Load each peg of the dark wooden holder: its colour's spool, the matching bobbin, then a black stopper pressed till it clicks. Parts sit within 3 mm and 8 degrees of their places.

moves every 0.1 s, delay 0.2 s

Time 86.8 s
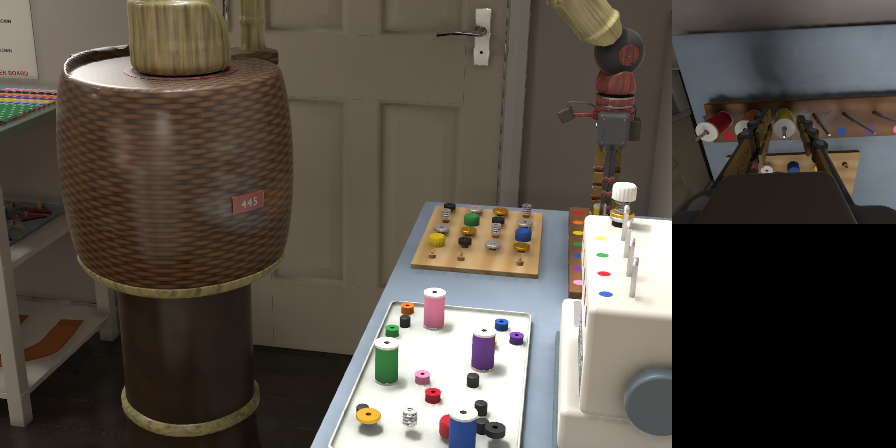C520 R619636638500600499477499403041e539497629

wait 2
R497497500
hold
R498498500
hold
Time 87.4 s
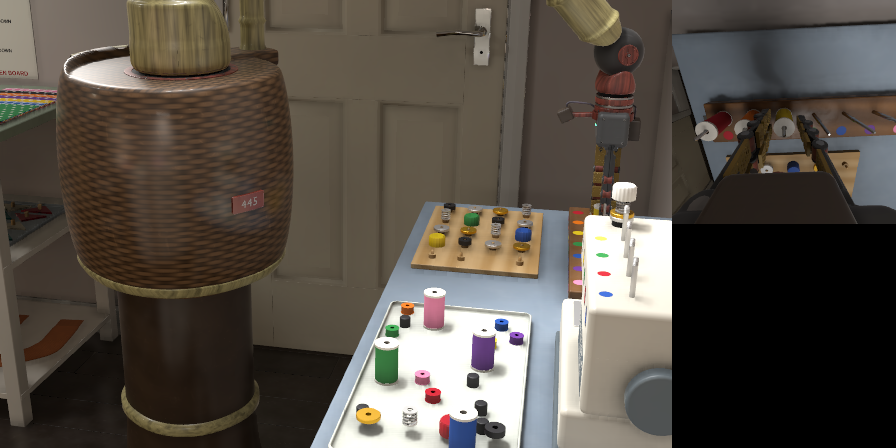C520 R619635638500600499477499403041e539497629

R498497500500500500503
R498486500
R498473499
R494458494
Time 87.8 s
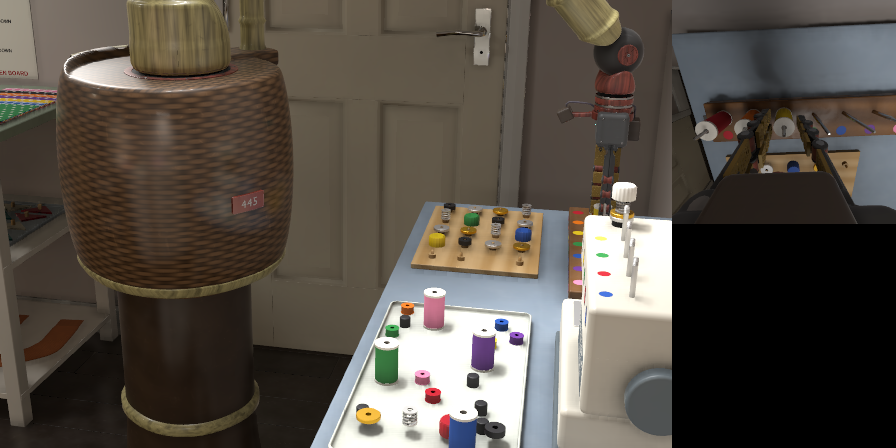C520 R619634638499600499477499403041e539496629

R488452487
R477462474
R467478463
R460494455
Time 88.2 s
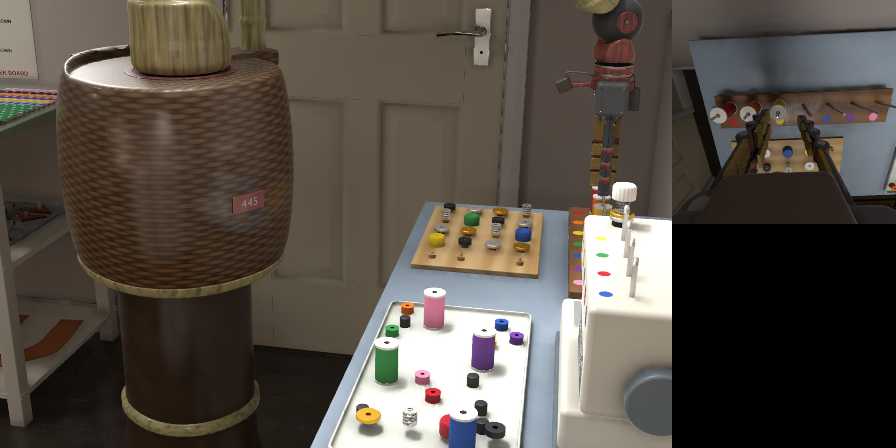C520 R614618633500600499477499403044e533480626

R461500454
R460503454
R460503455
R460502455
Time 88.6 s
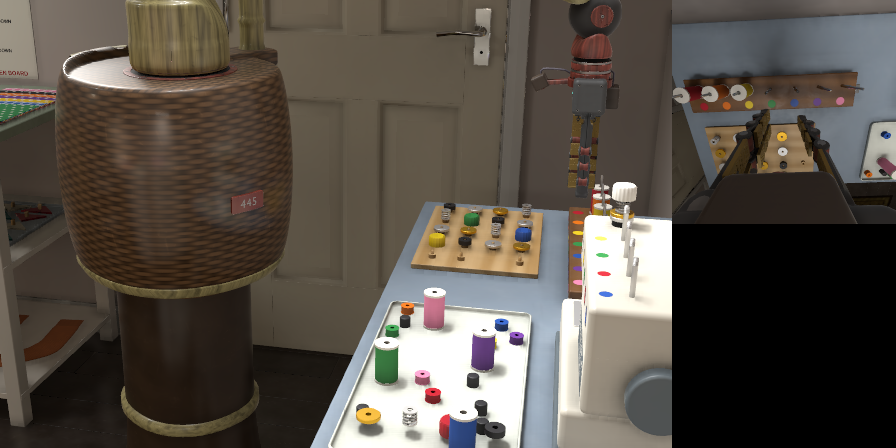C520 R599618614500600500477500403044e527471616

R460502454
R460502454
R460503454
R461504455
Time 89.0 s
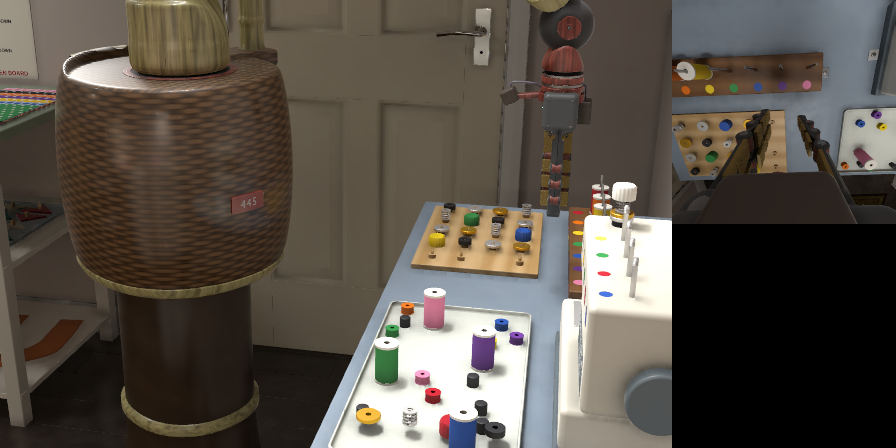C520 R583619596500600500477500403044e521465605

R461503455
R461503454
R460503454
R460503454
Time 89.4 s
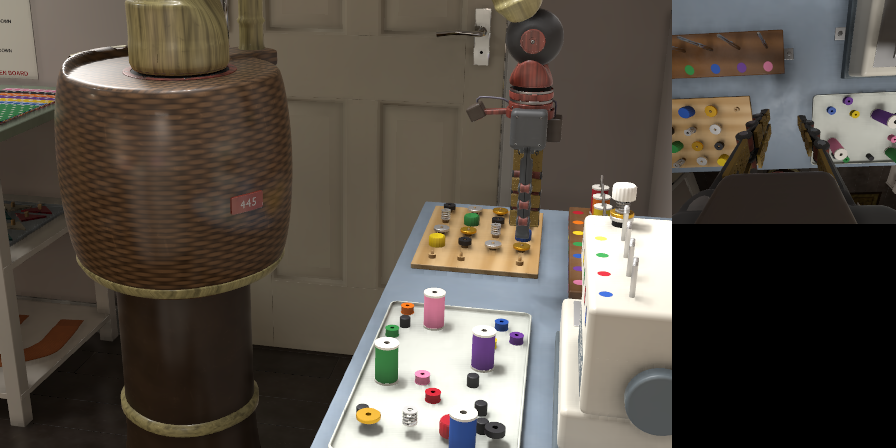C520 R567621577500600500477500403044e514462593

R461503454
R460503455
R461503454
R461503454
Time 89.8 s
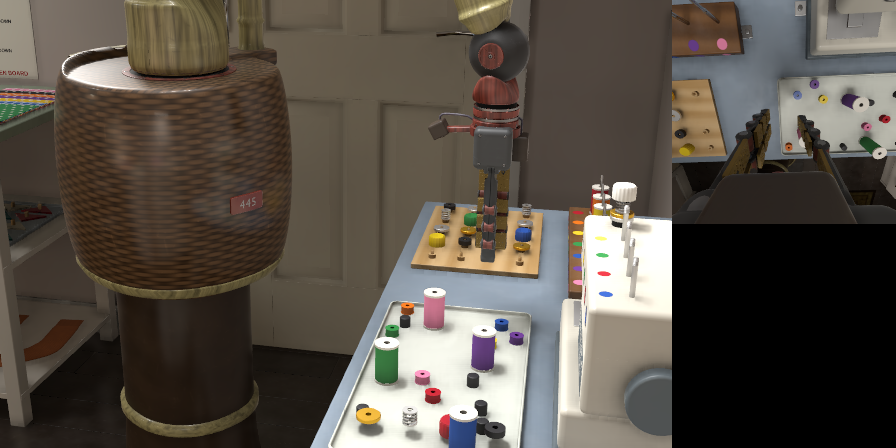C520 R551624559500600500477500403044e507461581

R460503454
R461503454
R460503455
R460504455
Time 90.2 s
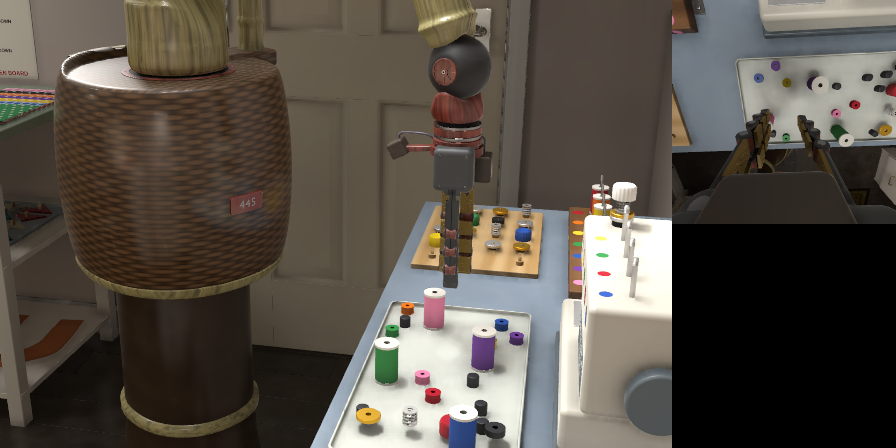C520 R536625540500600500477500403044e499462568

R462504455
R466505460
R472505467
R481508478
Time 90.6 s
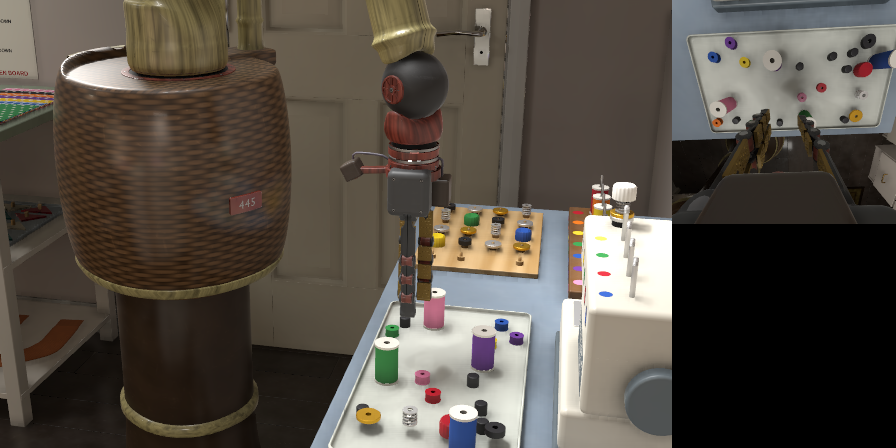C520 R521628522500600501477501403044e490464556

R489509488
R496506496
R499501499
hold
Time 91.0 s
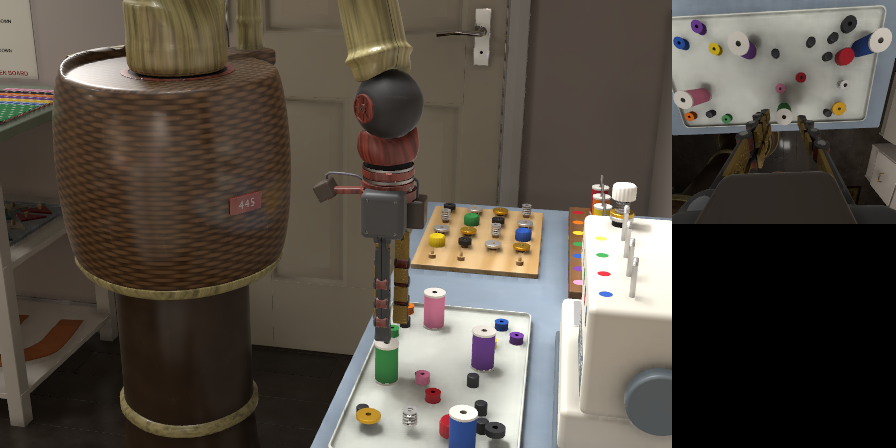C520 R515631516500600500477500403044e487467551

hold
hold
hold
R500499501
hold
